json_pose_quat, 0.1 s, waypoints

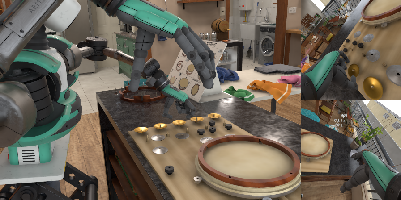R 302 -394 328, 5 -2 -100, 96 -29 5, 96, tips 15 -12 123, 21 106 124, 4 106 125, -13 107 122, -28 104 102. L 466 151 36, 0 0 -100, -94 34 0, 31, tips 16 -15 108, 16 -79 108, 6 -44 74, -10 -40 66, -22 -40 59. Base. Camera 193 -840 444, 16 94 -30, 98 -19 -6
{"right": {"position": [0.302, -0.394, 0.328], "rotation": [0.021, 0.802, 0.596, 0.014], "gripper": 0.096, "thumb": [0.015, -0.012, 0.123], "index": [0.021, 0.106, 0.124], "middle": [0.004, 0.106, 0.125], "ring": [-0.013, 0.107, 0.122], "little": [-0.028, 0.104, 0.102]}, "left": {"position": [0.466, 0.151, 0.036], "rotation": [0.000, 0.573, -0.819, 0.001], "gripper": 0.031, "thumb": [0.016, -0.015, 0.108], "index": [0.016, -0.079, 0.108], "middle": [0.006, -0.044, 0.074], "ring": [-0.010, -0.040, 0.066], "little": [-0.022, -0.040, 0.059]}, "base": [0.000, 0.000, 0.000]}

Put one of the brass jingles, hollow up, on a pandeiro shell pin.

{"left": {"position": [0.465, 0.151, 0.018], "rotation": [0.002, 0.564, -0.826, 0.002], "little": [-0.021, -0.040, 0.060]}, "base": [0.000, 0.000, -0.001]}
